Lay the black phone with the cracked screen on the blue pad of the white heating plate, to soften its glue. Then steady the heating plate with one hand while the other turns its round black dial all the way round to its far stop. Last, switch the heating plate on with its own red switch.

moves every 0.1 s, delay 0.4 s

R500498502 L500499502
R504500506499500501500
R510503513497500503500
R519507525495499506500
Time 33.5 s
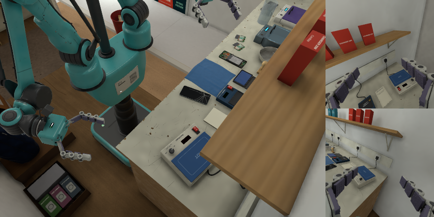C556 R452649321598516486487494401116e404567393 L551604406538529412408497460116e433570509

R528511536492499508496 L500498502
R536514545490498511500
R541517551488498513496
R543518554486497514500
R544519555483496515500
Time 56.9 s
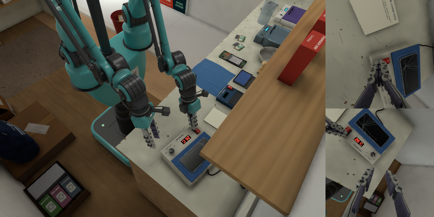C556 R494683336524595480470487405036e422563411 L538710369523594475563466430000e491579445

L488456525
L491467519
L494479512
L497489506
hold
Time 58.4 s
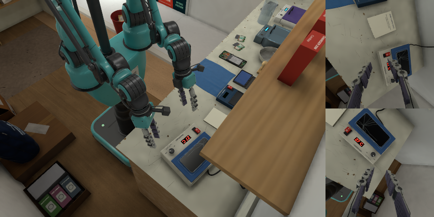C556 R494682337524595480470487405036e422563411 L531686381523594475563466430050e479566469

hold
hold
hold
hold
hold
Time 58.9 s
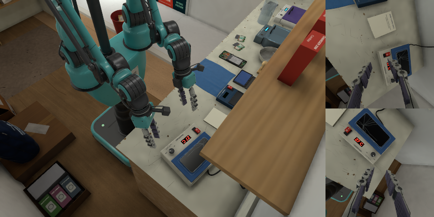C556 R494682337524595480470487405036e422563411 L530686381523594475563466430050e479566469

hold
hold
hold
hold
hold
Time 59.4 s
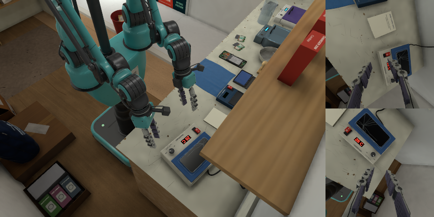C556 R494682337524595480470487405036e422563411 L530686381523594475563466430050e479566469

hold
hold
hold
hold
hold
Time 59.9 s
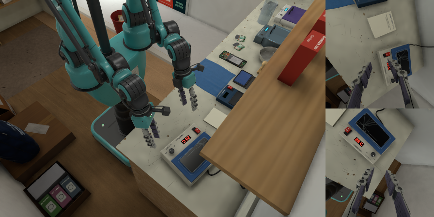C556 R494682337524595480470487405036e422563411 L530686381523594475563466430050e479566469

done
